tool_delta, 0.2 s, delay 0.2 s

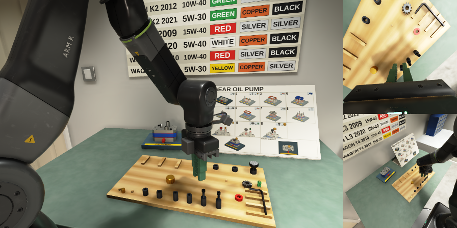R 61 320 485, -1 100 1, 45 1 -89, 14. Base. Camera 410, -1 28 96, 100 5 0

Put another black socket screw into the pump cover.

R492532508499500484499 B500500500
